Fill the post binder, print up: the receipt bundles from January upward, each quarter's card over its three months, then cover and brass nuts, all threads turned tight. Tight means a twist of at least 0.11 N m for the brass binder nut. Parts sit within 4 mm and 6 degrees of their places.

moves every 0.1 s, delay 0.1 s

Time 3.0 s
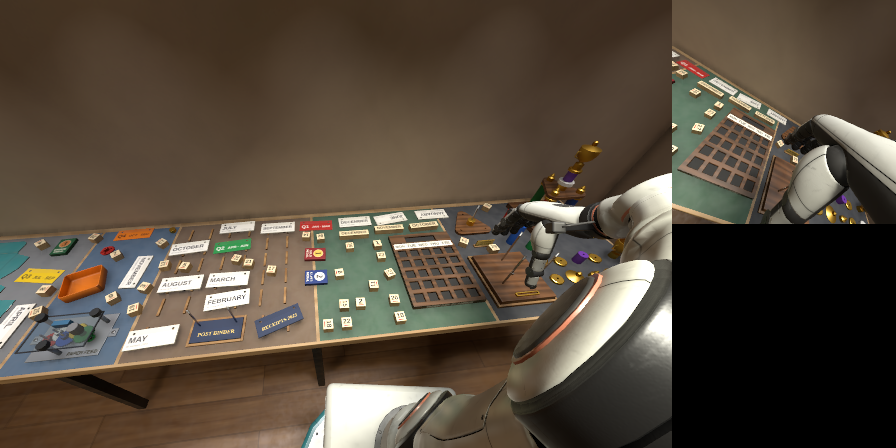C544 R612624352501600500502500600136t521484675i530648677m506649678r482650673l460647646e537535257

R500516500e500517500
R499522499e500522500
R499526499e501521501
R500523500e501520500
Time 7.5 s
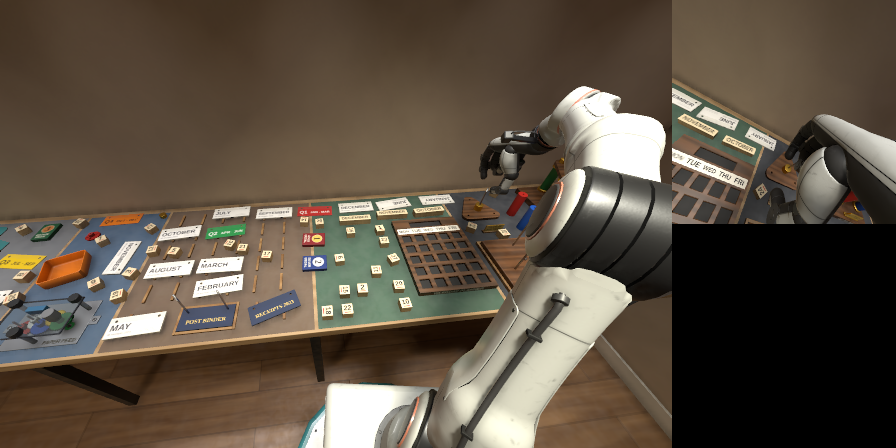C544 R616614411500600500503500600034t522528662i522605663m509562606r486557593l469555585e562545292

hold
hold
hold
R499498498
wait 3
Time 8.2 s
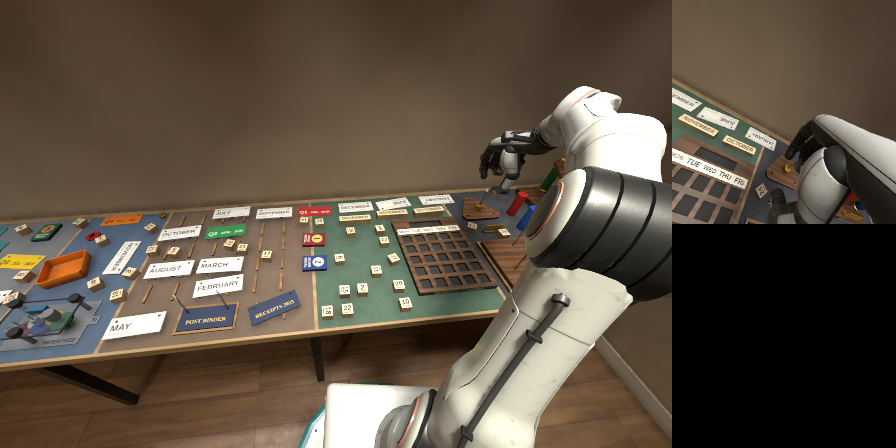C544 R616614411500600500503500600035t521528662i522605663m509562606r486557593l469555585e562544292

B501498500
B505487500
R500499499 B510474500
B513466500
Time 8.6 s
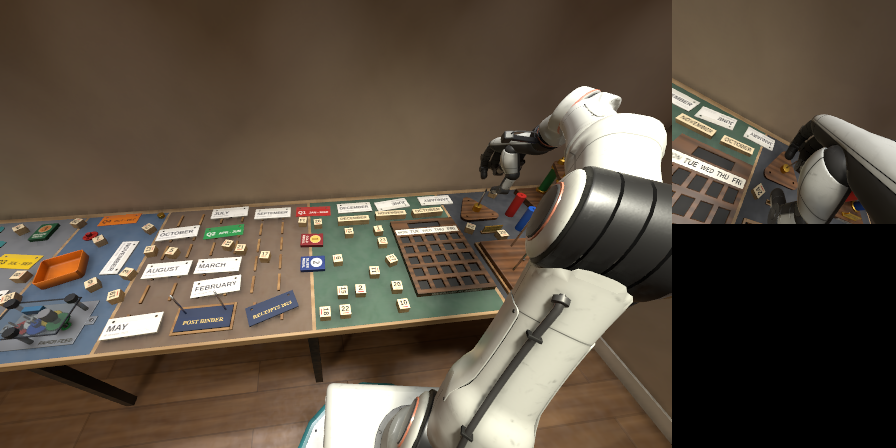C544 R616614411501600500503500600035t521528662i522605663m509562606r486557593l469555585e562544292

R502500500500500501500 B512469500
B507482501
hold
hold
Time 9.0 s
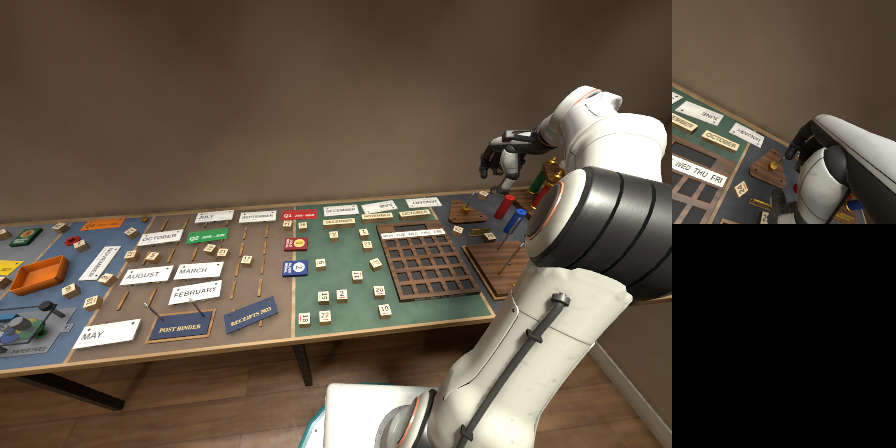C544 R616614411499600500503500600035t521528662i522605663m509562606r486557593l469555585e561545292

hold
hold
hold
hold
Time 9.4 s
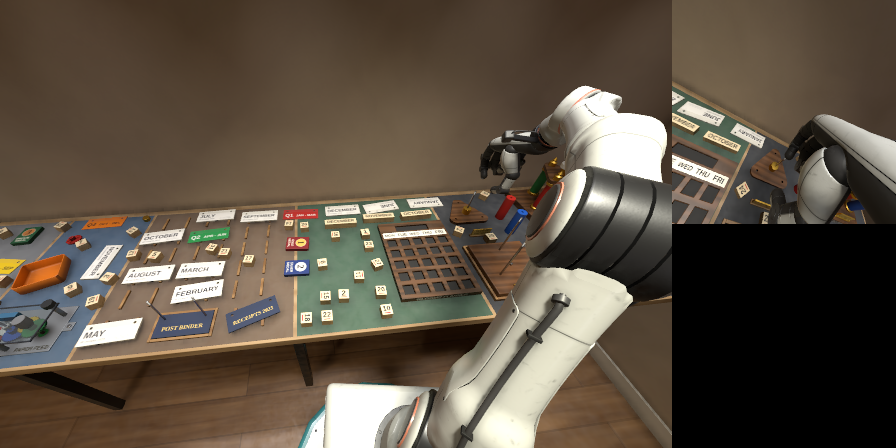C544 R616614411500600500503500600035t521528662i522605663m509562606r486557593l469555585e562545292

R499500500t500500501i500500501
R497506507500499500500t500496508i499506511
R495513516500498500500t501492513i500511514
R493522527500497500500t496490512i500510511
R492527534501497500500t498493506i501506504
